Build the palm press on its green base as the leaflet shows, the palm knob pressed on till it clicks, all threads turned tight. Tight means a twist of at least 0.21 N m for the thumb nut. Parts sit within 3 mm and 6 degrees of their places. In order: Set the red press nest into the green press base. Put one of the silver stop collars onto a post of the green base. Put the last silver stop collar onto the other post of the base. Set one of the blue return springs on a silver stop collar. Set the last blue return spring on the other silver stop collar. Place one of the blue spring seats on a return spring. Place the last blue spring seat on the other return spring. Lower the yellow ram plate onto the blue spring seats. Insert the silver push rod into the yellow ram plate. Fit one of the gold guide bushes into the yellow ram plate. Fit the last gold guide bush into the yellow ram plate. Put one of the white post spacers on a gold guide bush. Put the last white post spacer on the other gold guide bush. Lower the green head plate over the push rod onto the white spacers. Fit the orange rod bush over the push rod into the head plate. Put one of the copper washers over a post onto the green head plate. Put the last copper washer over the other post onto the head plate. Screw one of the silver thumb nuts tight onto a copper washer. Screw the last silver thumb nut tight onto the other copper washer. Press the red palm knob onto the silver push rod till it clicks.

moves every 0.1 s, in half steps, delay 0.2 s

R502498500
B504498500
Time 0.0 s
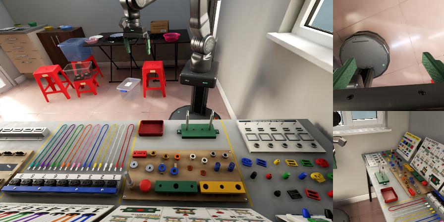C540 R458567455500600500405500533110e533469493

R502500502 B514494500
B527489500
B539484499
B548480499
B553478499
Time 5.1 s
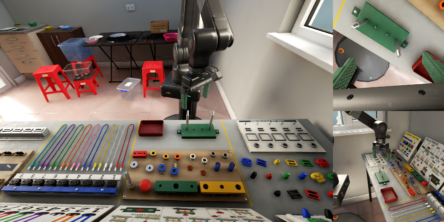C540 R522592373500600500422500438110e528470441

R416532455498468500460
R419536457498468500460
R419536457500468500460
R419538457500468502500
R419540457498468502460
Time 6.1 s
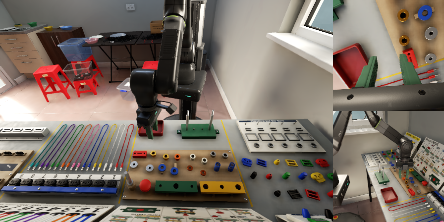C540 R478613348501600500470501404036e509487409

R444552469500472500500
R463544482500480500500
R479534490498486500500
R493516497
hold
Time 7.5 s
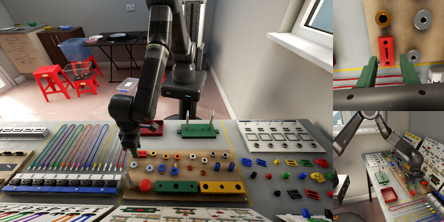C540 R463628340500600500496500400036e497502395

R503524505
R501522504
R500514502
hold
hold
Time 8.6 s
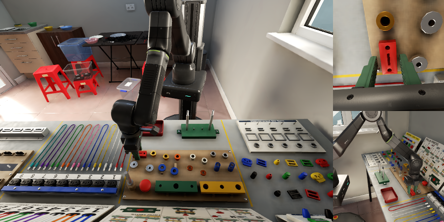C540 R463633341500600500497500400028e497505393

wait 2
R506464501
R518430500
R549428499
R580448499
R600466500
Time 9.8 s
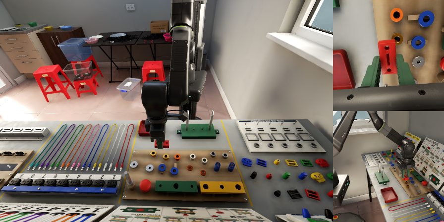C540 R490617342500600500496500400025e514492402

R595498549
R589502560
R579508570
R568514577
R550524579
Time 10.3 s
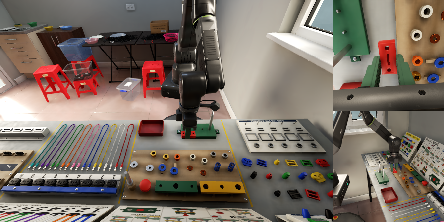C540 R517616353500600500496500400025e528485410

R535532576
R518534553
R506530527
R500518510
hold
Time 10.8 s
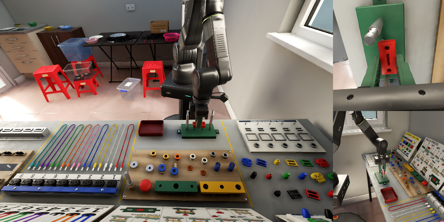C540 R530623372500600500496500400025e536483415

hold
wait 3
R497500503
hold
hold
R500498500
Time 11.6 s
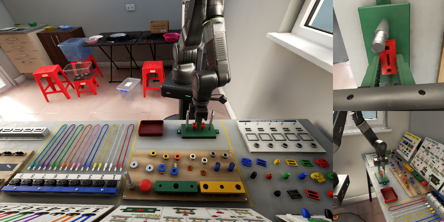C540 R530626373500600500496500400025e536484414

hold
R500500502
R498510502
R498520502
R500522502
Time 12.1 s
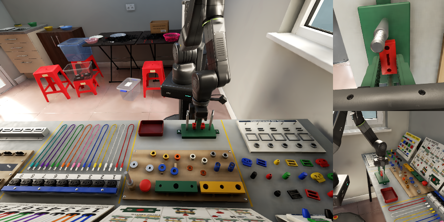C540 R530626373500600500496500400025e536484413

R500520502
hold
hold
hold
R500500502500500500510
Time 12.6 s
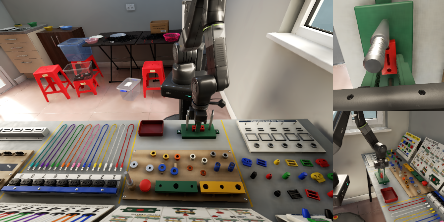C540 R530631373500600500496500400025e537487409

R500500502500500500508
hold
hold
hold
hold
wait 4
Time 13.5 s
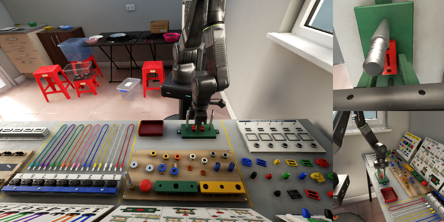C540 R530631373500600500496500400033e538488409

R498466500501502504500
R498434498500506510500
R507418486502508516500
R518424469504510518500
R531452446504512520500
R544482429502512520500
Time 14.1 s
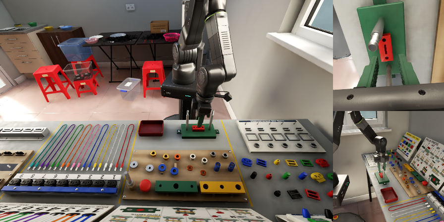C540 R531618371492600502492501400033e538482418

R550504421502512520500
R550514421504512520500
R548522422504512520500
R545528424502510520500
R541534434502510518500
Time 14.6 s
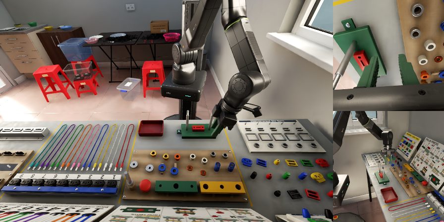C540 R543616351474596507480502402033e548489410

R535538445502510516500
R521536467501508512500
R508532488500504508500
R500518498
hold
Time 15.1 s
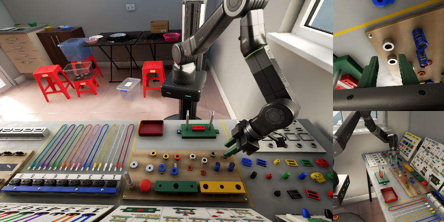C540 R552625336460591513471501404033e560508395

R498498502
hold
hold
hold
R498512502
R499526504500502500500
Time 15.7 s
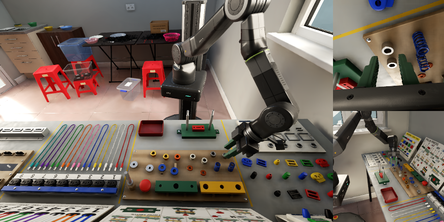C540 R552627336460591512471500404033e561510394

R499530504
R498524502
R498514502
hold
hold
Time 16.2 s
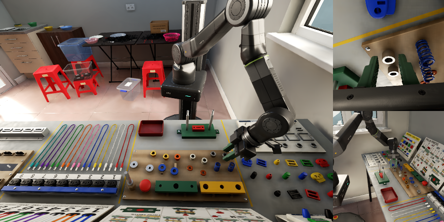C540 R552633336460591513470500404033e562514392

R500498502500500500467
hold
hold
R498498502
hold
hold
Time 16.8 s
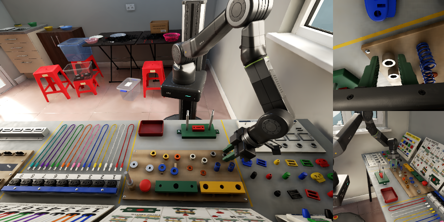C540 R552634336460591513470500404020e562514392

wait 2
R494464510500504500500
R490430521500508500500
R484412536498510498500
R481410551500512500500
R479410560500514500500
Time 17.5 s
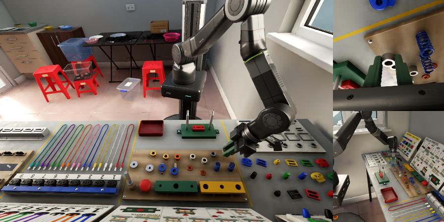C540 R551626338460591514468500405020e560509395

R480416566502516500500
R482422576502516502500
R484430584502514502500
R487448587500512500500
R490470584500512500500
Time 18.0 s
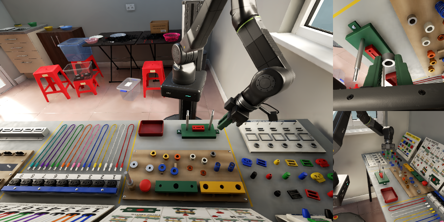C540 R546604354463591518456500410020e552490411

R494496565502510500500
R498516537502508500500
R500516516
hold
hold
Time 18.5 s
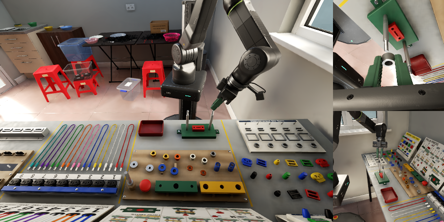C540 R544598373465591522447500415020e548481424

hold
R498516500
R498536500
R498550500
R498554500
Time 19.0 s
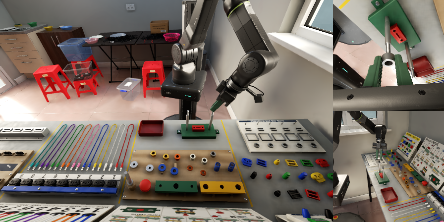C540 R544602373465591523447500415020e549482423

R498554502
R498552502
R498554502
R498554502
R498554502
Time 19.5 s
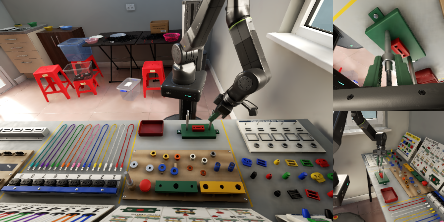C540 R544616373465591523447501415020e553488414

R498552500
R498544500
R498534502
R498518502
hold
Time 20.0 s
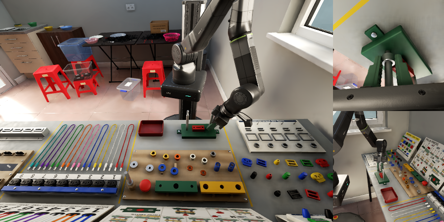C540 R544630373465591523447501415020e558497406

hold
R498498502
hold
hold
hold
R498498502500500500510
R498498502500500500509
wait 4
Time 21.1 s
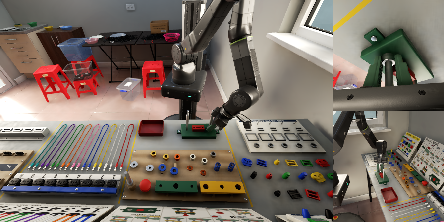C540 R544632373465591523447501415028e558498405

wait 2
R500468502500504500500
R500434502500512500500
R500414502498522500500
R501408504500532500500
R500404500500536500500
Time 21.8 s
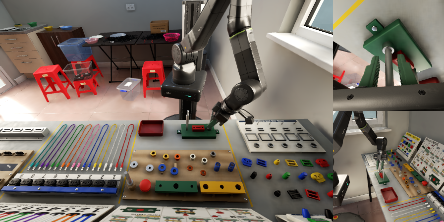C540 R544622373466591525442500419029e556494408

R498406492500536502500
R496420472502536502500
R493442452502538500503
R489484433500538500500
R489522423500536500500
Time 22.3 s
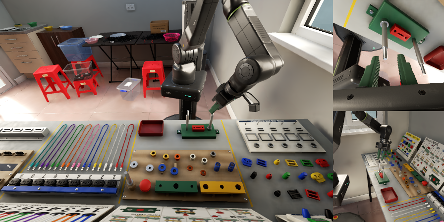C540 R544599369476591534418500442029e547484417

R489548423500536500500
R490558428500536500500
R492564434500536500500
R493568440500536500500
R494572454498536500500
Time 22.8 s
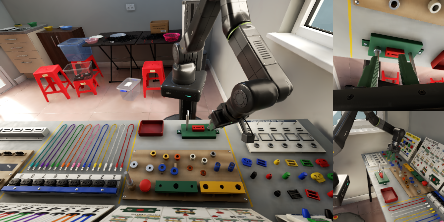C540 R542608349489590541404500474032e544496400

R495572470498532500500
R499558486498524498500
R499538496498516498500
R500516502
hold
